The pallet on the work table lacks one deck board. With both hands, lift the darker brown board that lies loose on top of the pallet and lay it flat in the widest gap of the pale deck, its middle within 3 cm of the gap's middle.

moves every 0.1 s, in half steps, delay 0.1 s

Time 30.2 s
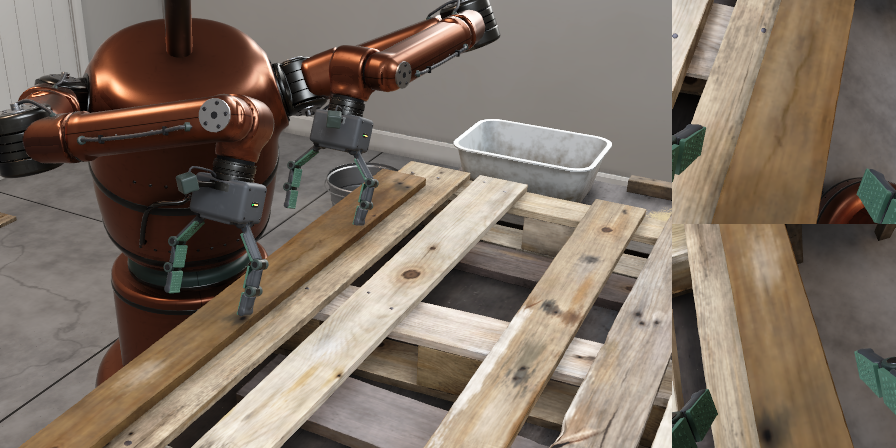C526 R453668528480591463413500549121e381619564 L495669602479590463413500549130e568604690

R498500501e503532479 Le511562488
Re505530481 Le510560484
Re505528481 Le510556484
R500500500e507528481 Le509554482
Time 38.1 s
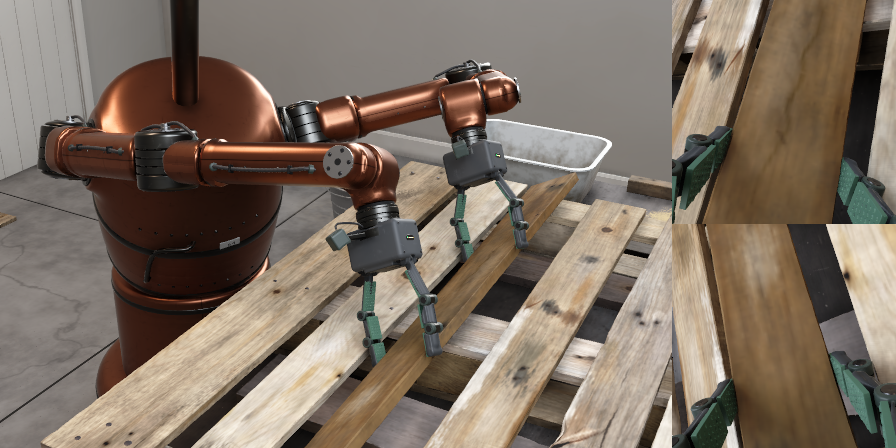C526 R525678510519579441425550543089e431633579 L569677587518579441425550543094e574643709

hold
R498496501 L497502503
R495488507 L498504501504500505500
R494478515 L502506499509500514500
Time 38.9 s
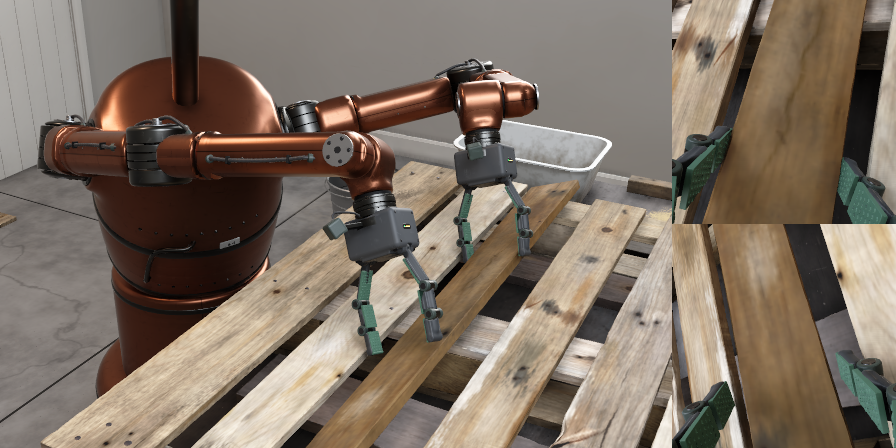C526 R524673513519579441425551543095e428629578 L570679587507585448419536546094e574642706

R481422558500500500539 L509512495520500533500
R479424556 L509512495518500531500
R483434548 L507510496516500526500
R487452534 L505506496510500518500
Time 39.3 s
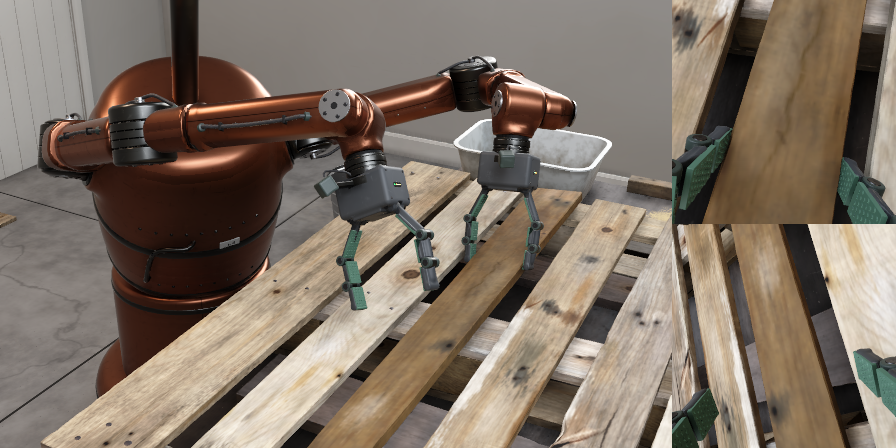C526 R521661523520578441425551543124e423620577 L572682586487590459414510550094e575638699

R491472520 L502502499505500509500
hold
hold
hold
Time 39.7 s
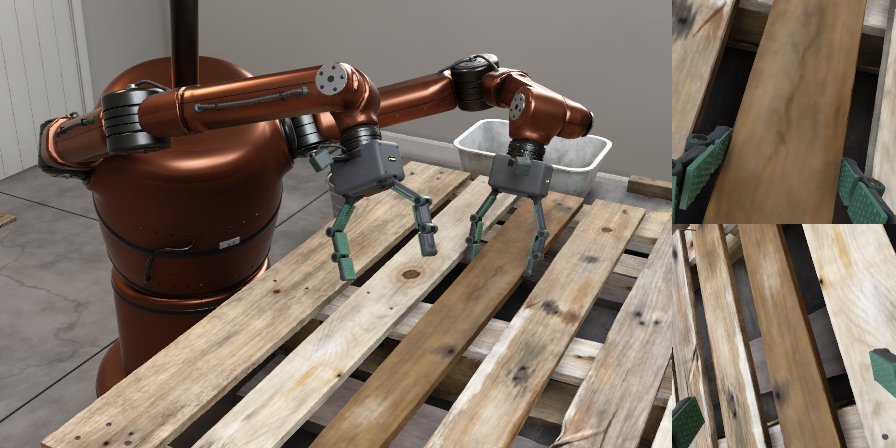C526 R519654527519578441425551543138e421616578 L573683585479591463414501550094e575636695

hold
hold
hold
R498500501
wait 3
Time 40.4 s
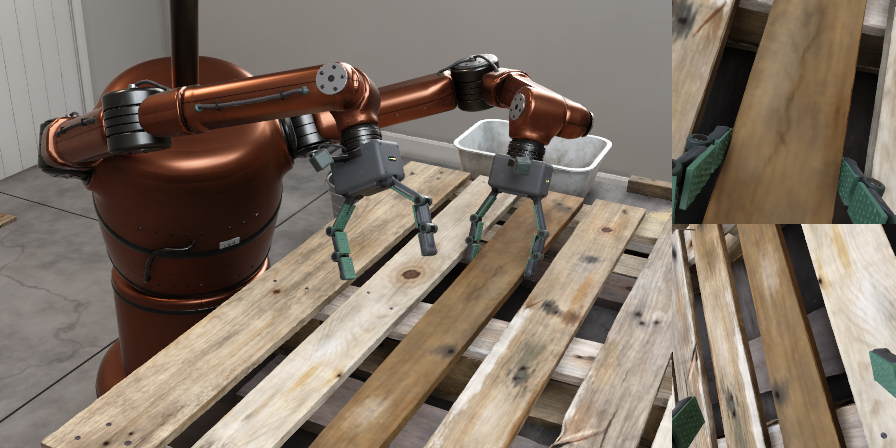C526 R519655527519578441425551543138e421616578 L573683585479591463414501550094e575636695

L498496501
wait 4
L498496501500500500500
hold
hold
L498496501500500500511
L498498501
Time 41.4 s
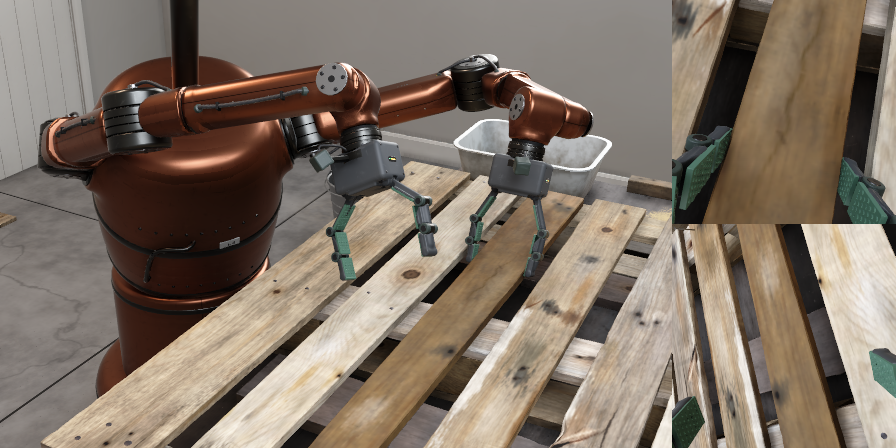C526 R519655527519578441425551543138e421616578 L573683585479591463413501550094e575636695

hold
hold
R499500498
L501490504
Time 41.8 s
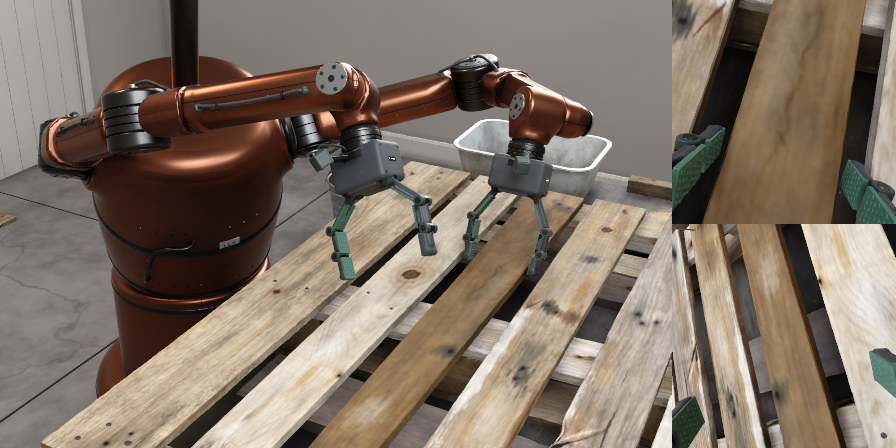C526 R519655527519578441425551543138e421616578 L573683586479591463413500550105e575636695

L505476509500500500533
R498498501 L511450519
L516424531
L520400540
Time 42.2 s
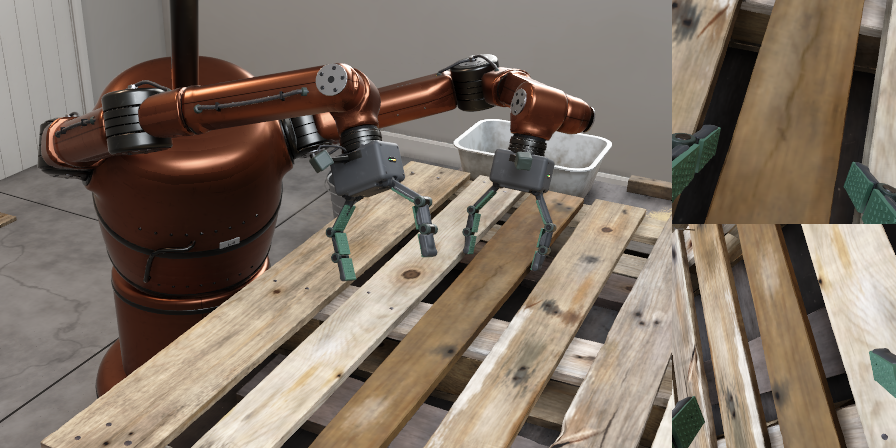C526 R519655527519579441425551543138e421617578 L574679587479591463413500550119e575637696

L524390545
L522398542
L518416534
L509444524
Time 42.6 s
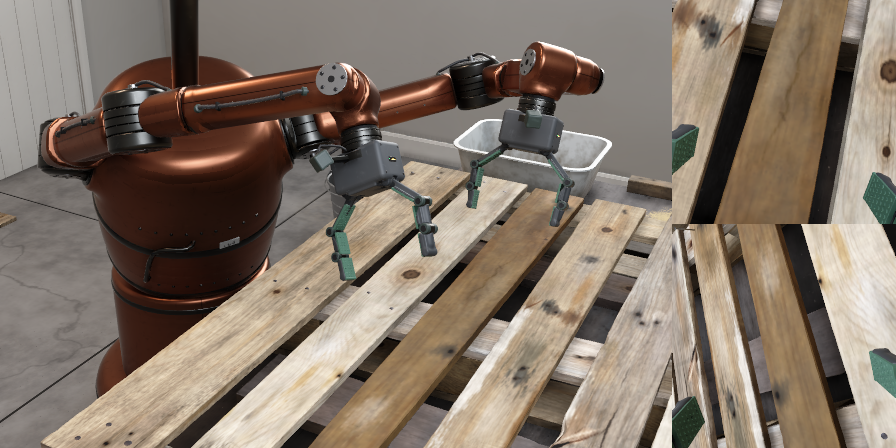C526 R519655527519578441425551543138e421616578 L578663594479590463413500550138e575637697

L505470512
hold
hold
L498498501
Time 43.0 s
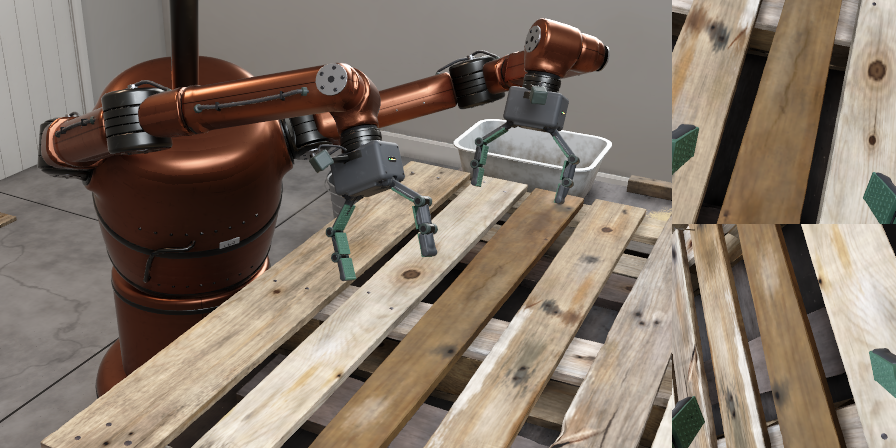C526 R519655527519578441425551543138e421617578 L579656596479590463413500550138e575636696

hold
hold
hold
L500498500
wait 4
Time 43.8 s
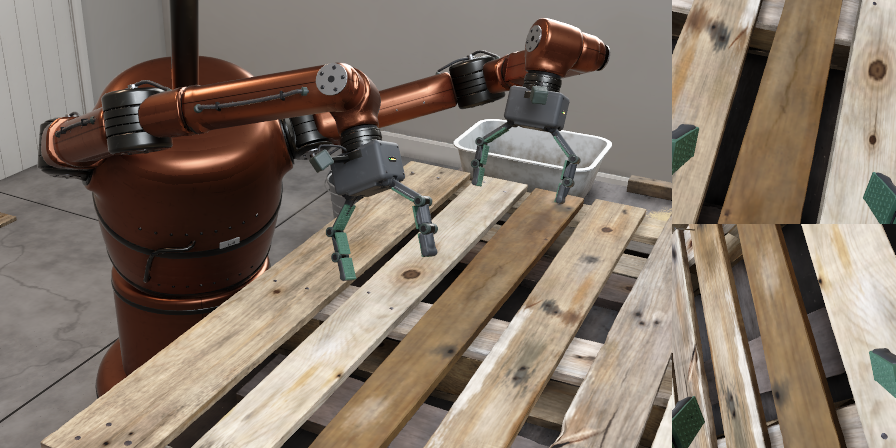C526 R519655527519578441425551543138e421616578 L579656596479591463413500550138e575636696

hold
hold
hold
hold
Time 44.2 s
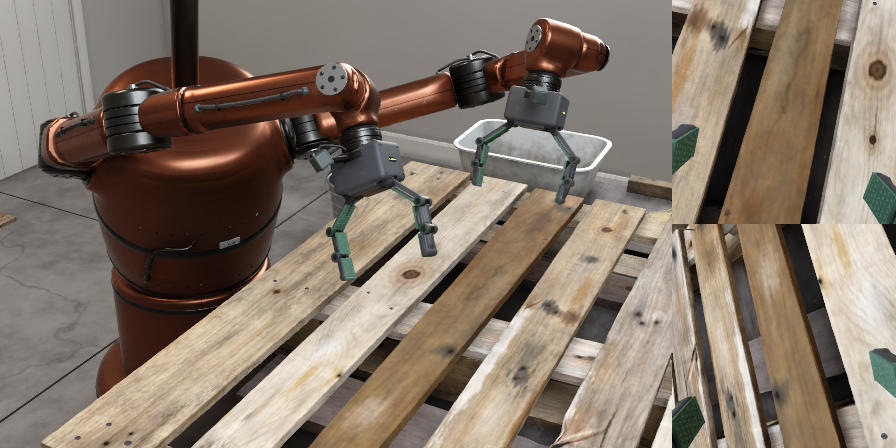C526 R519655527519578441425551543138e421616578 L579656596479591463413500550138e575636696

hold
hold
hold
hold
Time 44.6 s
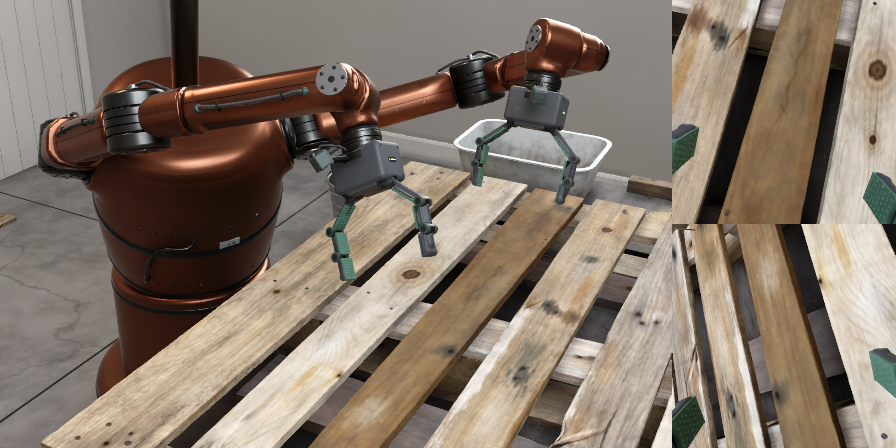C526 R519655527519578441425551543138e421616578 L579656596479591463413500550138e575636696

done
